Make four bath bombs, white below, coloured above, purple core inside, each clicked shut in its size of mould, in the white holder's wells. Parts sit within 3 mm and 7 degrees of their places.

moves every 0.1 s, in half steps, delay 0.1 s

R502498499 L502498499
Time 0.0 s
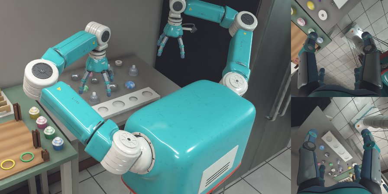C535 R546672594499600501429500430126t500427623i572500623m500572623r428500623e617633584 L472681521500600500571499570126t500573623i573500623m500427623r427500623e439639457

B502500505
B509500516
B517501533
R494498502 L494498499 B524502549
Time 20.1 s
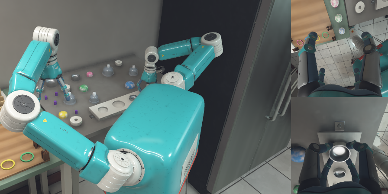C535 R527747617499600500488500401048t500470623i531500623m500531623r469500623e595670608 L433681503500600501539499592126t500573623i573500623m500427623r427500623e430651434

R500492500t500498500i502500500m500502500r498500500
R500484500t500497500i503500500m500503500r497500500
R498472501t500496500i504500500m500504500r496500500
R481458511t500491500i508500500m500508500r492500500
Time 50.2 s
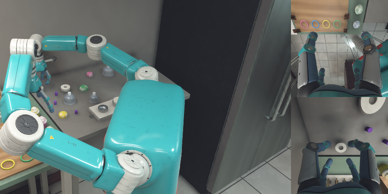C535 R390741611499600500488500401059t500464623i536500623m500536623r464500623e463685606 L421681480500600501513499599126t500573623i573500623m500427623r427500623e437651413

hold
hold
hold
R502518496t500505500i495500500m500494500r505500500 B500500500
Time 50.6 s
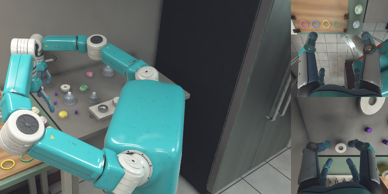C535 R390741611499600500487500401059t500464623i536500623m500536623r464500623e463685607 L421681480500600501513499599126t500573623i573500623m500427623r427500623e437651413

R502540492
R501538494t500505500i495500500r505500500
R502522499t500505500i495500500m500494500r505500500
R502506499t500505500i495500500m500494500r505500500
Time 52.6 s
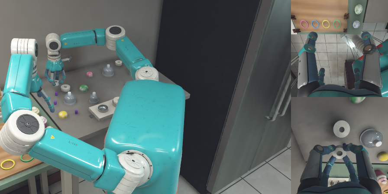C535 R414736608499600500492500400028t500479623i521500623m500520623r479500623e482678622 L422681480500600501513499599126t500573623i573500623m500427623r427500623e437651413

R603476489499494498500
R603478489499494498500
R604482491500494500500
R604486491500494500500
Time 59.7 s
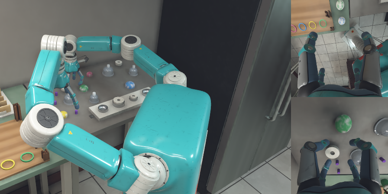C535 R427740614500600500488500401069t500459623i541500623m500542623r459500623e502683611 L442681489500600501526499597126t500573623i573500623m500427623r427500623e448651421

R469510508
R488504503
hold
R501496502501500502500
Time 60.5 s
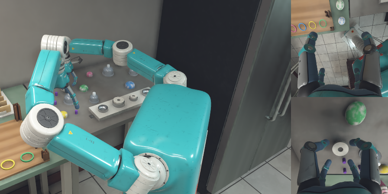C535 R421742616499600500488500401069t500459623i541500623m500542623r459500623e493687603 L442681489500600501526499597126t500573623i573500623m500427623r427500623e448651421

hold
hold
hold
R503508498t500505500i495500500m500495500r505500500
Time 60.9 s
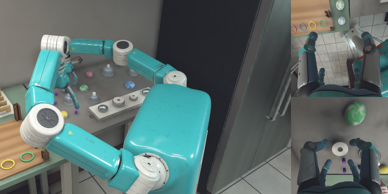C535 R421742616499600500488500401069t500459623i541500623m500542623r459500623e493687603 L442681489500600501526499597126t500573623i573500623m500427623r427500623e448651421

R503520498
R503522498t500505500i495500500m500495500r505500500
R502516499t500505500i495500500m500495500r505500500
Rt500505500i495500500m500495500r505500500
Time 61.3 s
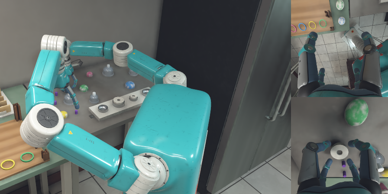C535 R422746615499600500488500401060t500464623i536500623m500537623r463500623e493689603 L442681490500600501526499597126t500573623i573500623m500427623r427500623e448651421

R502500499t500505500i495500500m500494500r505500500
Rt500505500i495500500m500494500r505500500
Rt500505500i495500500m500494500r505500500
Rt500505500i495500500m500494500r505500500
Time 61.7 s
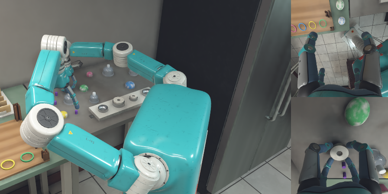C535 R421747615499600500488500401047t500470623i531500623m500531623r469500623e493689603 L442681489500600501526499597126t500573623i573500623m500427623r427500623e448651421

Rt500505500i495500500m500494500r505500500
Rt500501500i495500500m500499500r502500500
R503496501t500504499i495500499m500494498r505500499
R503488501t500508497i489500496m500488495r511500496
R506476501t500513495i484500493m500482493r517500493
R523460499i483500493m500482493r518500493
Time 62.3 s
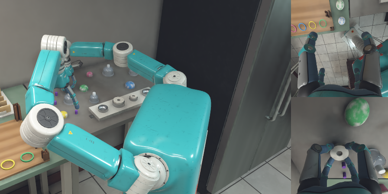C535 R422747615499600500488500401042t500473624i527500624m500528623r472500623e493689604 L442681490500600501526499597126t500573623i573500623m500427623r427500623e448651421

R545452499
R573454502
R592464501
R602472502e595464557
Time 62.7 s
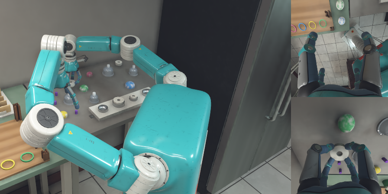C535 R431738615499600501488501401040t500474623i526500623m500527623r473500623e504683612 L442681489500600501526499597126t500573623i573500623m500427623r427500623e448651421

R604476501
R604480501497500499500
R604484501
R605486502
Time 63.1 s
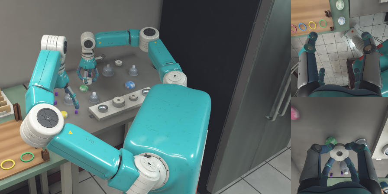C535 R453734616499600501488501401040t500474623i526500623m500527623r473500623e525676623 L442681489500600501526499597126t500573623i573500623m500427623r427500623e448651421

R604486501
R604488501
R605490502
R605490502
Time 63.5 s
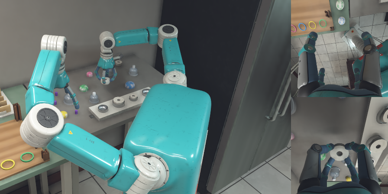C535 R475732616499600500488500401040t500474623i526500623m500527623r473500623e547672627 L442681489500600501526499597126t500573623i573500623m500427623r427500623e448651421

R605492502
R604494501
R604494501
R605496502e602492461
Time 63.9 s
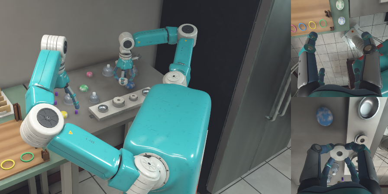C535 R498731617499600500488500401040t500474623i526500623m500527623r473500623e570668623 L442681489500600501526499597126t500573623i573500623m500427623r427500623e448651421

R602498502
R590498502
R576500502
R553502501
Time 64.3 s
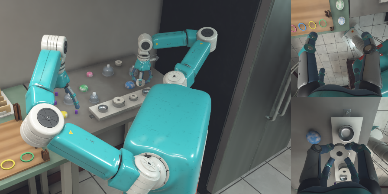C535 R519731617499600500488500401040t500474623i526500623m500527623r473500623e591666614 L442681489500600501526499597126t500573623i573500623m500427623r427500623e448651421

R532502501
R514500500
hold
hold
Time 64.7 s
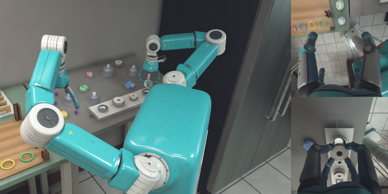C535 R527732617499600500488500401040t500474623i526500623m500527623r473500623e599666608 L442681489500600501526499597126t500573623i573500623m500427623r427500623e448651421

R500496500
hold
hold
R500498500
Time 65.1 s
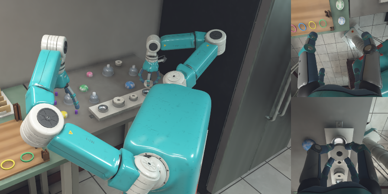C535 R527732617499600500488500401040t500474623i526500623m500527623r473500623e598666608 L442681489500600501526499597126t500573623i573500623m500427623r427500623e448651421

hold
hold
R501522502
R501544502e489504509
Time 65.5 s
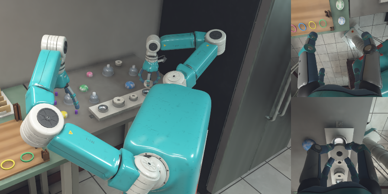C535 R527732617499600500488500401040t500474623i526500623m500527623r473500623e598666608 L442681489500600501526499597126t500573623i573500623m500427623r427500623e448651421

R500546500e488506511
R500534500
R502526499
R502518499
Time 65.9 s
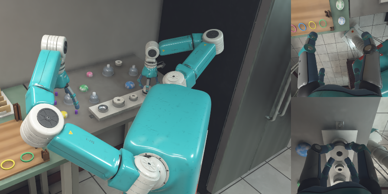C535 R527741618499600500488500401040t500474623i526500623m500527623r473500623e596666610 L442681489500600501526499597126t500573623i573500623m500427623r427500623e448651421

R502510499
R502504499
R500502500
hold
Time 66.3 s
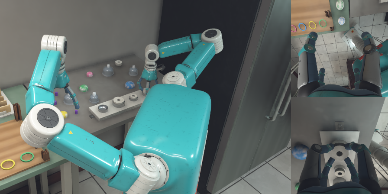C535 R527744617499600500488500401040t500474623i526500623m500527623r473500623e595666611 L442681489500600501526499597126t500573623i573500623m500427623r427500623e448651421

hold
Rt500509497i488500496m499487496r512500496
R503498501t500503499i496500499m500495499r504500499
R503496501t500499500i501500500m500501500r499500500
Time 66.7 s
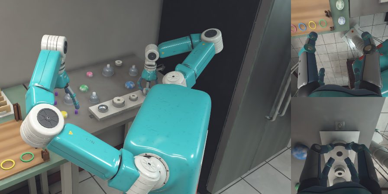C535 R527744617499600500488500401040t500474623i526500623m500527623r473500623e595666611 L442681489500600501526499597126t500573623i573500623m500427623r427500623e448651421

R500494500t500498500i502500500m500502500r498500500
R500486500t500497500i503500500m500503500r497500500
R499476503t500496500i504500500m500504500r496500500
R494464521t500491500i510500500m500509500r491500500
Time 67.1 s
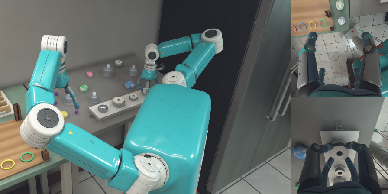C535 R527743617499600500488500401045t500471623i529500623m500530624r470500623e595666610 L442681489500600501526499597126t500573623i573500623m500427623r427500623e448651421

R488456539t500492500r493500500
R479456562i506500500
R474458580
R472464588
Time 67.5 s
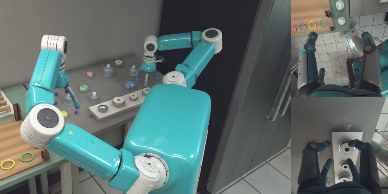C535 R524735626499600500488500401062t500463623i537500623m500538624r463500623e594666611 L442681489500600501526499597126t500573623i573500623m500427623r427500623e448651421

R472470591
R470476592
R470478592
R471484594
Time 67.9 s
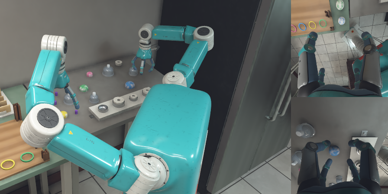C535 R518728645499600499488499401063t500462623i538500623m500539624r462500623e584667617 L442681489500600501526499597126t500573623i573500623m500427623r427500623e448651421

R471490597
R471498597503500501500
R471506594
R471518594
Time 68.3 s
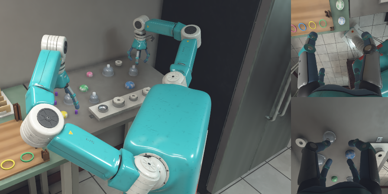C535 R511726666499600499488499401063t500462623i538500623m500539624r462500623e570669624 L442681489500600501526499597126t500573623i573500623m500427623r427500623e448651421

R474528587e407530519
R480538571e416530511
R485540553
R493534533
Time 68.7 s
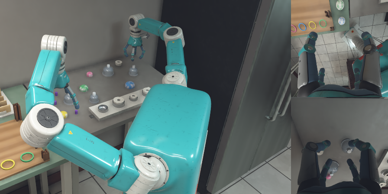C535 R505733684499600499488499401063t500462623i538500623m500539624r462500623e551676628 L442681490500600501526499597126t500573623i573500623m500427623r427500623e448651421

R497522517
R500508507
R501500502502500499500
hold
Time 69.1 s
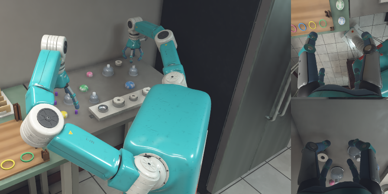C535 R504738689499600500488500401063t500462623i538500623m500539624r462500623e543680628 L442681489500600501526499597126t500573623i573500623m500427623r427500623e448651421

hold
B501500500
B510500500
B525500500
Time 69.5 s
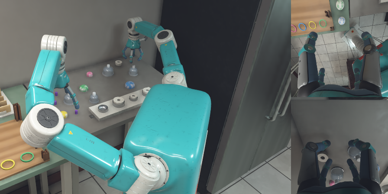C535 R504738689500600500488500401063t500462623i538500623m500539624r462500623e543680628 L442681489500600501526499597126t500573623i573500623m500427623r427500623e448651421

B537500500
B540500500
B535500500
B523500501
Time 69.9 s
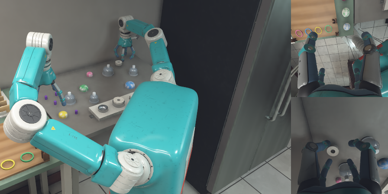C535 R489739693500600500488500401063t500462623i538500623m500539624r462500623e530680632 L427681493501600501526499597126t500573623i573500623m500427623r427500623e435651425

hold
hold
hold
hold
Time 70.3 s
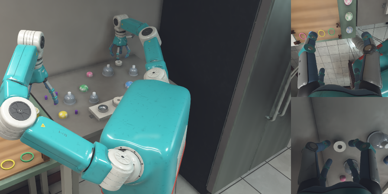C535 R485738694500600500488500401063t500462623i538500623m500539624r462500623e524680633 L423681494500600501526499597126t500573623i573500623m500427623r427500623e429651426

hold
hold
hold
R501510497t500505500i495500500m500494500r505500500 B500500500
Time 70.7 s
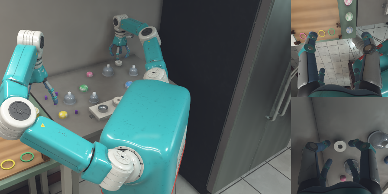C535 R484738694500600500488500401063t500462623i538500623m500539624r462500623e524680633 L422681495500600501526499597126t500573623i573500623m500427623r427500623e429651426

R499524496
R501534497498500501500t500505500i494500500r505500500
R502536499t500506500i494500500m500494500r505500500
R502528499t500506500i494500500m500494500r505500500
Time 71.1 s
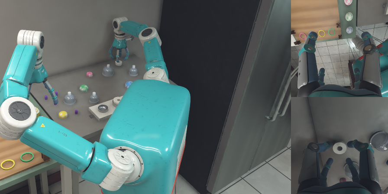C535 R484743694499600500488500401054t500467623i533500623m500534624r466500623e524682634 L422681495500600501526499597126t500573623i573500623m500427623r427500623e429651426

R502518499t500506500i494500500m500494500r505500500
R502508499t500506500i494500500m500494500r505500500
Rt500506500i494500500m500494500r505500500
Rt500506500i494500500m500494500r505500500
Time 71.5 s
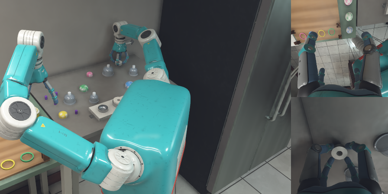C535 R484748693499600500488500401040t500474623i527500623m500527624r472500623e524684634 L422681495500600501526499597126t500573623i573500623m500427623r427500623e429651426

Rt500500499i499500500m500499500r505500500
Rt500504498i494500497m500493497r505500498
R503496501t500509496i488500494m500487494r511500495
R503486501t500514495i482500492m500481492r516500493
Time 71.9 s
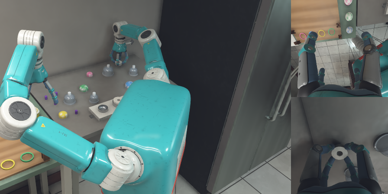C535 R484748693499600500488500401038t500475623i525500624m500526624r474500624e524684634 L422681495500600501526499597126t500573623i573500623m500427623r427500623e429651426

R501470497r517500493
R497448485
R493432468
R486432442
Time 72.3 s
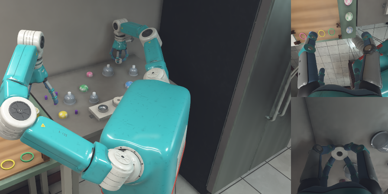C535 R484742692499600500488500401035t500476623i524500623m500525623r475500623e526681634 L422681495500600501526499597126t500573623i573500623m500427623r427500623e429651426

R479440418500498500500
R476452403
R475464397
R475476394498498501500
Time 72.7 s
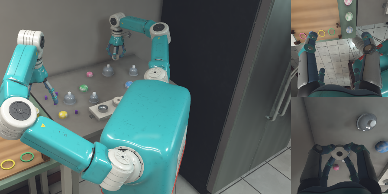C535 R480730676499600501489500401035t500476623i524500623m500525623r475500623e537673632 L422681495500600501526499597126t500573623i573500623m500427623r427500623e429651426

R474482392
R474486392498498501500
R474492392
R474496392497498499500
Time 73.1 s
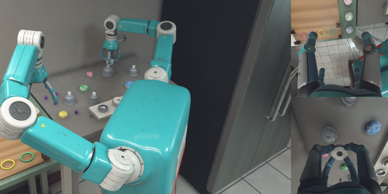C535 R474726653499600501490501400035t500476623i524500623m500525623r475500623e543670631 L422681495500600501526499597126t500573623i573500623m500427623r427500623e429651426

R473496391
R473498391500498500500
R474500392500498500500
R474504392498498501500e460494501
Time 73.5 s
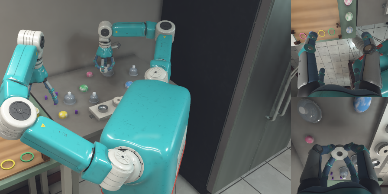C535 R468726630499600501491501400035t500476623i524500623m500525623r475500623e540670631 L422681495500600501526499597126t500573623i573500623m500427623r427500623e429651426

R472506393498498501500
R474504392
R475508394499498498500
R475510394
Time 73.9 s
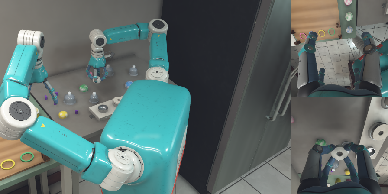C535 R462727607499600501493501400035t500476623i524500623m500525623r475500623e530669631 L422681495500600501526499597126t500573623i573500623m500427623r427500623e429651426

R473510395498498501500
R477510405498498501500
R482508418e428498478
R487506441
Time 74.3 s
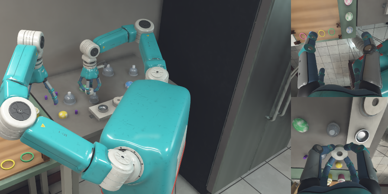C535 R456730584499600500494500400035t500476623i524500623m500525623r475500623e513670629 L422681495500600501526499597126t500573623i573500623m500427623r427500623e429651426

R493504464
R497500485
hold
hold
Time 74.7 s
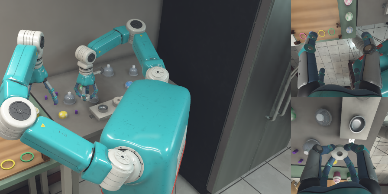C535 R453732576499600500494500400035t500476623i524500623m500525623r475500623e505670626 L422681495500600501526499597126t500573623i573500623m500427623r427500623e429651426

R503498501
B499500499
B490500493
B476500484
